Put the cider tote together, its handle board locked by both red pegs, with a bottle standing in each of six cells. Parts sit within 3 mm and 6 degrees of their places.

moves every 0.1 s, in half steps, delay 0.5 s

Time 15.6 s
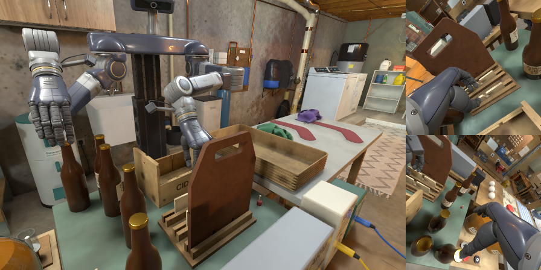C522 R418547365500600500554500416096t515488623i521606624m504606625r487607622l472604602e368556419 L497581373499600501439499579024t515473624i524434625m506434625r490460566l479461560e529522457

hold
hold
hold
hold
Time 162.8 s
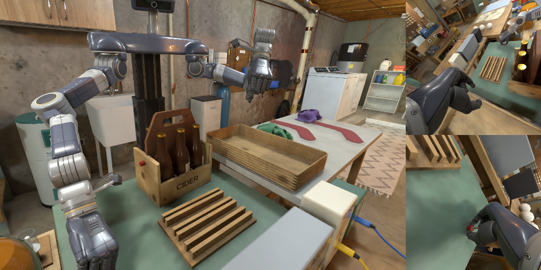C522 R450612319486597478584500446003t515533624i516560625m506544573r490541564l479539558e387543401 L546533426483599501505499600020t515477625i515428625m506456574r490460566l479461559e568529512

R501492502 L497500499
R501466502m500500497r500501497l500501498 L489504487501498508500
R501438504 L479510474503496518500
R510418515500496494500m500500497r499501498e471466496 L470516460505494526500e488512468
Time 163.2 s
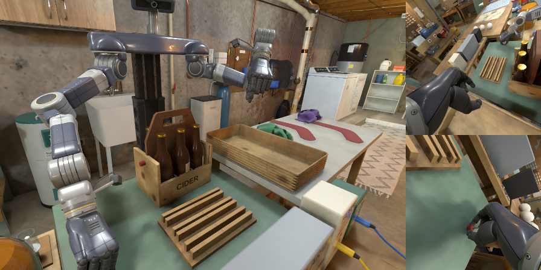C522 R450612319486597478584500446003t515533624i516559625m506544569r490540561l480539555e387543401 L546533426483599501505499600020t515477625i515428625m506456574r490460566l479461559e568529512

R520410531499492485500m500500497r499501498l500501499e461470504 L463522452506492532500e488514462
R529418549499490475500e454490515 L461522448506492534500
R536432561501486468500 L462522450506492532500
R540438566500484466500t502512497m500501499r500501499l500501499 L461522448504492533500
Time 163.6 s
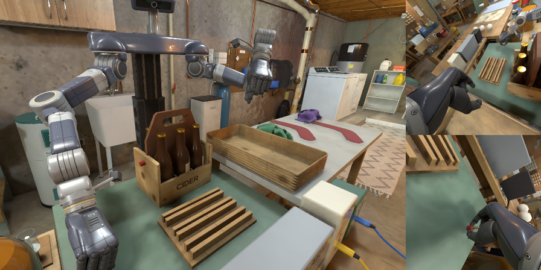C522 R451605319486597478584500446003t515533624i516559625m506544566r491541558l479540553e385540401 L543534423476597502504499600020t515477625i515428625m506456574r490460566l479461559e568530509

R542440566499484464500 L461522448504492535500
R543440563499484464500 L462524450506492534500
R543442563500484466500e486536526 L462524450506490532500
R542442566500484466500e491536527 L461522448504490533500
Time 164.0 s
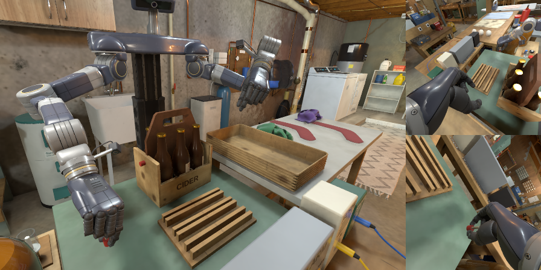C522 R457588328505597477587485453003t515533624i516559625m506544564r490542556l479541552e375537404 L534539411453588505499494600020t515477625i515428625m506456574r490460566l479461559e564534501

R542442566499484464500e500542528 L461524448504492533500
R543442563497484465500e508546527 L460524451506492532500
R543444563498484467500e515548524 L460524451506492534500
R544442565500484466500e522548524 L460524451504492535500
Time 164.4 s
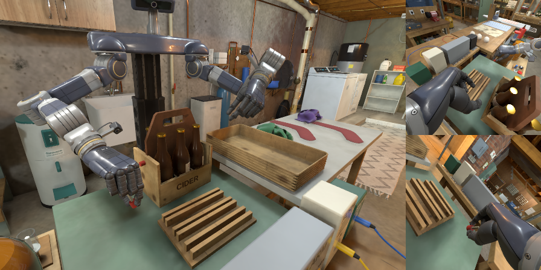C522 R469573344536591479584459465004t515534624i516559625m506545563r490542556l478542551e369545411 L524544398429571505494488599020t515477625i515428625m506456574r490460566l479461559e559540492

R544442565499484464500e526548524 L458522452504492533500
R543444563499486464500 L452512456504492526500
R540448560499486468500 L448498464503494520500
R533456549498488473500 L451486478502496512500
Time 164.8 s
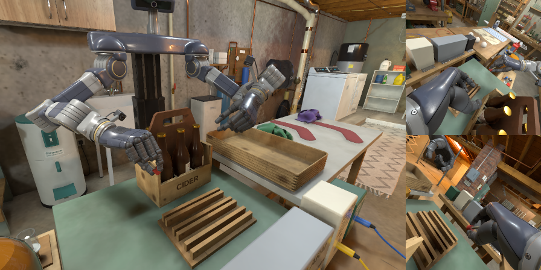C522 R478562356558580483575440474004t515534624i516559625m506545563r490542556l478542551e370555417 L515548387415553503493482598020t515477625i515428625m506456574r490460566l479461559e552545485

R524468536499490479500 L462480491
R514484520500494489500 L480486499
R505494509
L499498503
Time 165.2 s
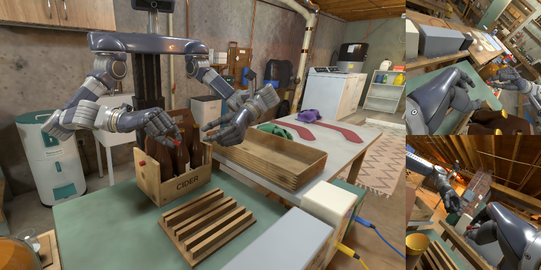C522 R488549370578562490560422482004t515534624i516559625m506545563r490542556l478542551e376565422 L505550377406534501492477597020t515477625i515428625m506456574r490460566l479461559e544549478

hold
hold
hold
L497492503499502496500t500494500i500504500
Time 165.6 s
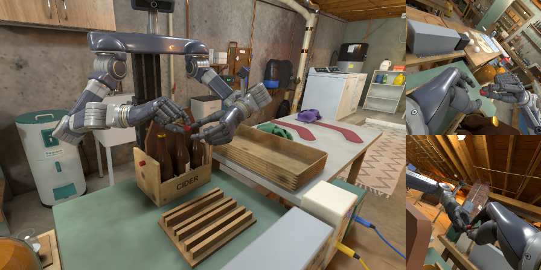C522 R492544375584554493553416485004t515534624i516559625m506545563r490542556l478542551e380568424 L499548375405532500492477597020t515477625i515428625m506456574r490460566l479461559e542549477

L490488502496504495500
L483486500497504497500t500494500i500504500
L481486501499502498500t500495500i500504500e502488493
L488490502499500498500t500495500i500504500
L497496503t500495500i500504500
Lt500495500i500504500
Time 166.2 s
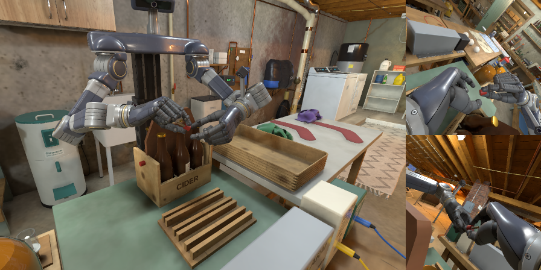C522 R492544375584554493553416485004t515534624i516559625m506545563r490542556l478542551e380568424 L499547375406534500492478597017t515475625i515430625m506456574r490460566l479461559e542548476

Lt500499500i500504500
Li500505500
Rt503512496i501490497r500501500 Lt500501499i500505500
Lt500498499i500501500
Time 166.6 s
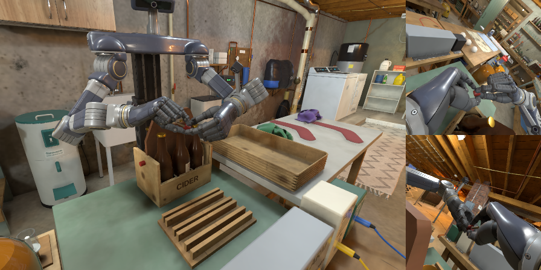C522 R492544374584554493553416485004t515534624i516559625m506545563r490542556l478542551e380569424 L496545375406535501493479598008t515468625i515435625m506456574r490460566l479461559e543546475

Lt500491498i501504499m500500499
Lt501485496i502509496m500500497r500500497l500500498
Lt501481494i502515494
Li502516494m500500497l501500497
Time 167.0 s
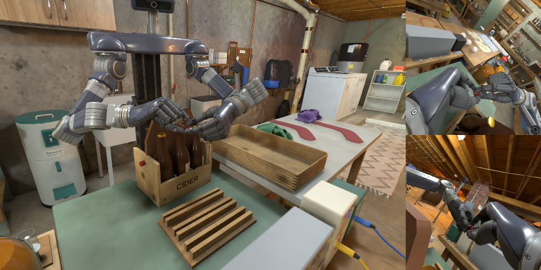C522 R492544374584554493553416485004t515534624i516559625m506545563r490542556l478542551e380568424 L496545375406535501493479598005t515468625i515439626m506456574r490460566l479461559e543546475

Lm500500497r500500497l501499497
Lm500500497
Lm500500497r500500497l500500498
Lm500500497r500500497l500500498
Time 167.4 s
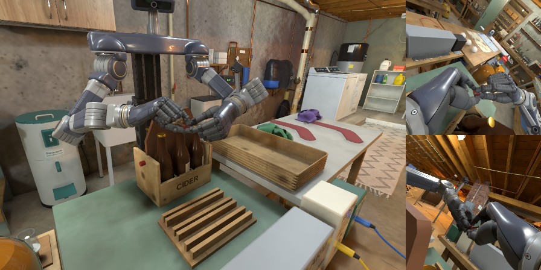C522 R492544374584554493553416485003t516534624i516560626m506545563r490543556l478542551e380569424 L496545375406535501493479598003t515466624i516440625m506456573r490460565l479461558e543546475

hold
Lm500500497r500499497l500499498
Rt501508498i501491498
Rt500503499i500497499 L499498503m500500497l500499498
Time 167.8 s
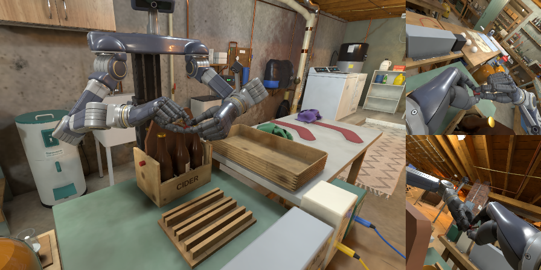C522 R492544374584554493553416485003t516534624i516560626m506545563r490543556l478542551e380569424 L496545375406535501493479598002t515465624i516440625m507456569r490460561l479460555e543546475

R497498503t500499500i500501500 L498496501m500500497r499499499
Rt501498500i500502500
Rt501497500i500503500 L499498503
Rt501496500i500504500 Lt503483494m500499499r500499499l500499499
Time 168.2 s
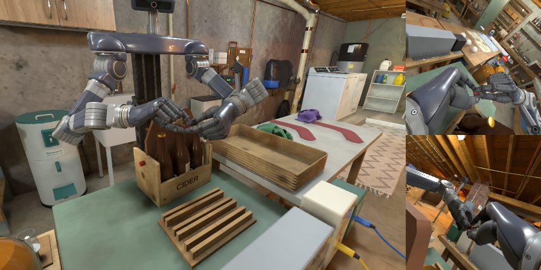C522 R492544374584554493553416485003t516534624i515560626m506545563r490543556l478542551e380569424 L496545375406535501493479598002t515465624i516440625m507456566r491459558l479460553e543546475

R497496503t500491500i500509499m500499505r500498503l500499504
R480488499t499492500m500499504r500499503l500499503
R463478493m500499508r500498506l501498506e478488500
R449472478m500500506l500500503e477482496
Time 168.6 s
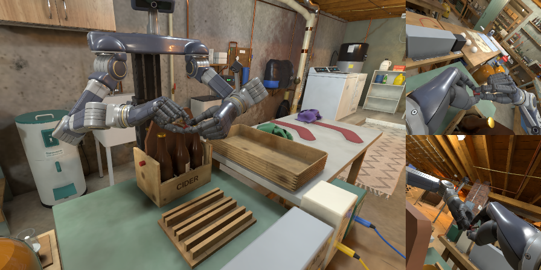C522 R492544374584554493553416485007t516532624i515563626m506545563r490543556l478542551e380569424 L495545374406535501493479598002t514465624i516440625m507456563r490458557l478459551e543546475

R442472464m500500506l500500503e483482489 L501500508
R447478449t500499500r500500502l500500502e491480482 L512508527503494497500
R459486441r500500502e500478477 L525516548509486495500
R471488451m500500501r500500502e504482477 L535522570512480493500
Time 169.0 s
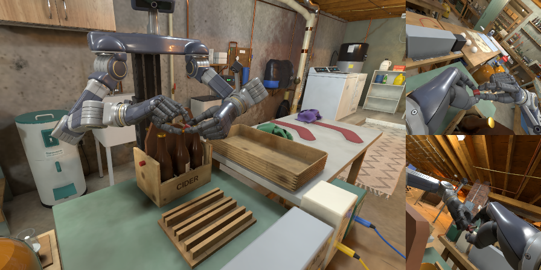C522 R488542373584554493553416485019t515524624i515571625m506544568r490542559l478540554e377567424 L496545374406535501493479598003t515465624i516440625m507455562r490458556l478458551e543546475

R480492469r500500502l500500501e504486482 L541528587515476490500
R491494486 L545530592517474489500
R497496497 L543530591517476489500
Rr500499501l501500501 L542532589517476489500
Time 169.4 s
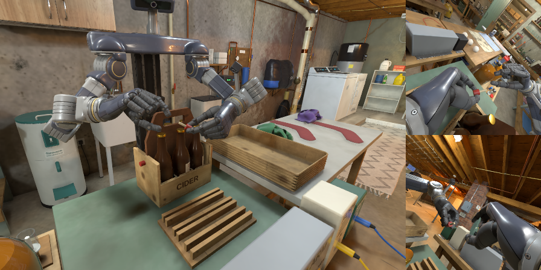C522 R476538362584554493553416485020t515523624i515572625m506544573r490541563l478540558e375563421 L498547379407537497488476596003t515465624i516440625m507455562r490458556l478458551e546549481

L544532588517476489500e510520584
Rl501499501 L544532588517476489500e505516581
L540534590517474489500e498520580
L530540591517474489500e486524578
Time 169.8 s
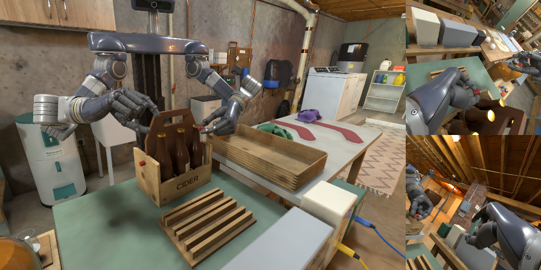C522 R473536358584554494553416485020t515523624i515572625m506544574r490541565l478540559e375561419 L508554398412545484467467588003t515465624i516440625m507455562r490458556l478458551e553557500

R499498503 L517546590519474489500
L497554584519476489500
L478562577517476489500
L460564564515478490500e447536546
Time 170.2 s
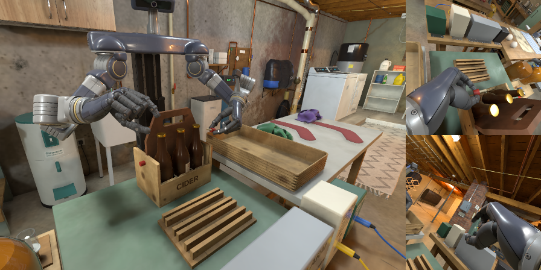C522 R473537358584554494553416485020t515522624i515572625m506544574r490540566l479539560e375561419 L517561417420554473448460575003t515465624i516440625m507455562r490458556l478458551e553562519

L453556550514482491500
L456534521509490495500
L464514494
L477506489
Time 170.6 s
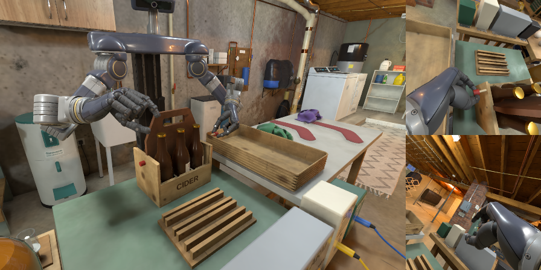C522 R473537358584554493553416485020t515522624i515572625m506544574r490540566l479539560e375561419 L518573434431564466431456557003t515465624i516440625m507455562r490458556l478458551e544570535

L492502496502500499500
hold
hold
hold
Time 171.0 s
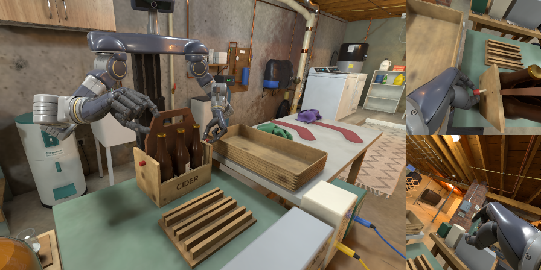C522 R473537358584554493553416485020t515522624i515572625m506544574r490540566l479539560e375561419 L508582439437569464424456548003t515465624i516440625m507455562r490458556l478458551e537575537

hold
hold
hold
L501500502
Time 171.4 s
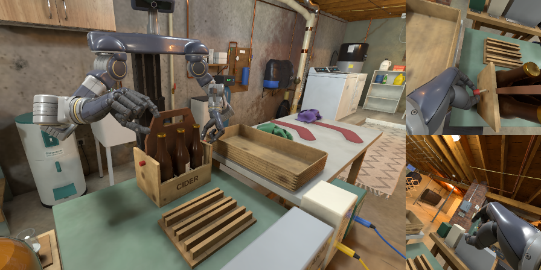C522 R473537358584554493553416485020t515522624i515572625m506544574r490540566l479539560e375561419 L507582439437569464424456548003t515465624i516440625m507455562r490458556l478458551e537575535

hold
L501500502
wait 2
L496498500500502500500
L492498495500504500500
L492498495
L493498498
L494498502
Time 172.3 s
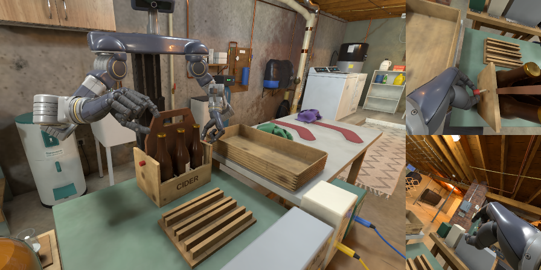C522 R473537358584554493553416485020t515522624i515572625m506544574r490540566l479539560e375561419 L508582438437569464424456548003t515465624i516440625m507455562r490458556l478458551e537575535

L493500505
L492500507
L496498506500502500500
L498498501500508500500
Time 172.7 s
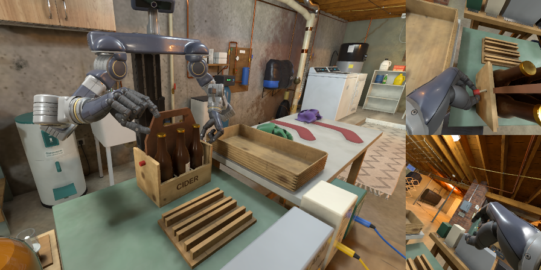C522 R473537358584554493553416485020t515522624i515572625m506544574r490540566l479539560e375561419 L506582437437569466425455549003t515465624i516440625m507455562r490458556l478458551e538575533

L503500497500518500500t501484495i503516494r500499500
L508500493500524500500
L507500491500526500500e531478491
L507498491500524500500
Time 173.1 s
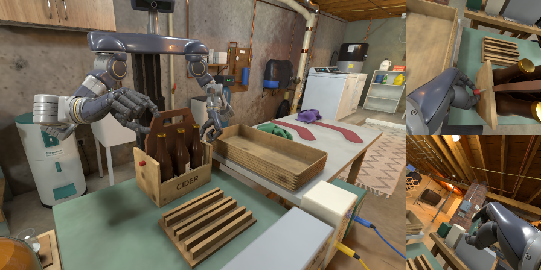C522 R473537358584554493553416485020t515522624i515572625m506544574r490540566l479539560e375561419 L505582438436569466425455549003t516465624i516440625m507455562r490458556l478458551e537575534

L505498492498520501500
L502498495498512501500
hold
hold
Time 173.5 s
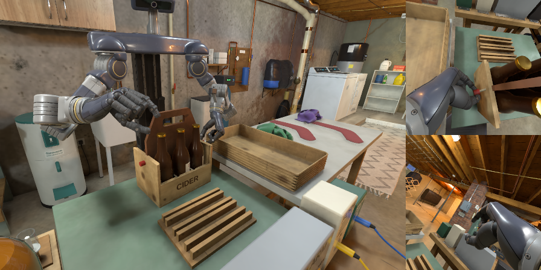C522 R473537358584554493553416485020t515522624i515572625m506544574r490540566l479539560e375561419 L506582437432569477434455561003t516465624i516440625m507455562r490457556l478458550e542572532

L499500503
hold
hold
hold
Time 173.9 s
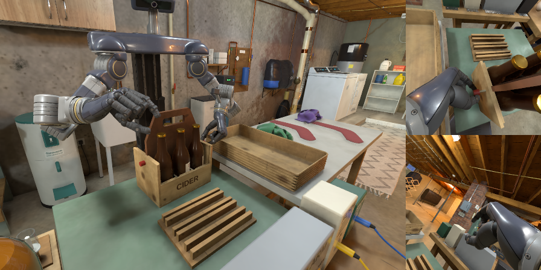C522 R473537358584554493553416485020t515522624i515572625m506544574r490540566l479539560e375561419 L507582436430569484441455567003t515465624i516440625m507455562r490457556l478458550e545570531

Lt503481493i503519492m500500501
Lt504474489i504525488l500500501
L494498500t504473489i504526488
L490498497t504472488i504526488
L485496495i503527487
L483496494
L482498492
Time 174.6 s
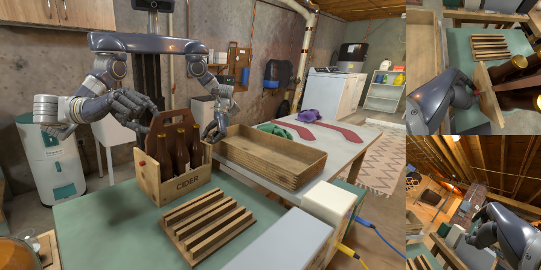C522 R473537358584554493553416485020t515522624i515572625m506544574r490540566l479539560e375561419 L507582436430569483441455567003t515465624i516440625m507455563r490457556l478458550e545570531

L482498492t507473489
hold
hold
L489498498
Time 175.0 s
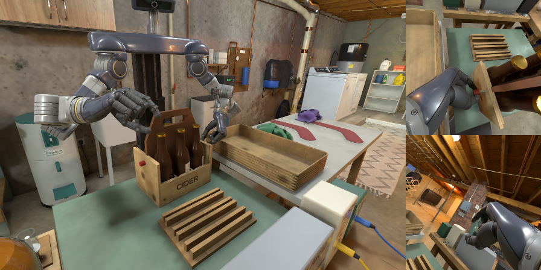C522 R474537358584554493553416485020t515522624i515572625m506544574r490540566l479539560e375561419 L506582435430569483440456566002t514464624i517440625m507455563r490457556l478458551e545570529

hold
hold
hold
L488498496
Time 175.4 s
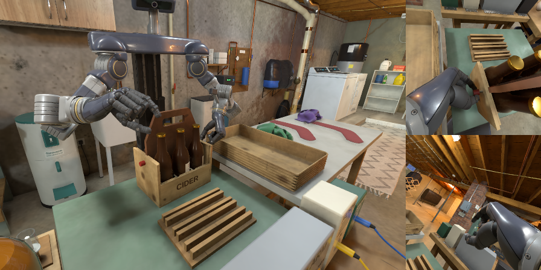C522 R474537358584554493553416485020t515522624i515572625m506544574r490540566l479539560e375561419 L505582434430569483440455566002t514465624i517441625m507455563r490457556l478458551e545570528

L485498493
L482498492t507473488
L482498492
L485498493
hold
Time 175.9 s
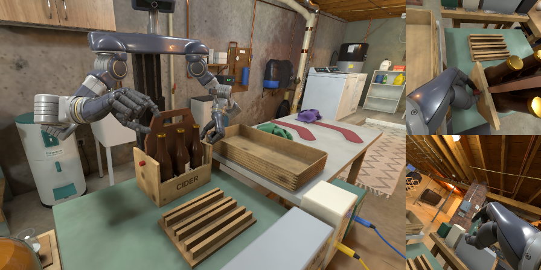C522 R474537358584554493553416485020t515522624i515572625m506544574r490540566l479539560e375561419 L505582434430569483440455566002t515465624i517441625m507455563r490457556l478458551e545570528

hold
hold
L494498500t506479492i502520492
L497498503t502493498i500507498
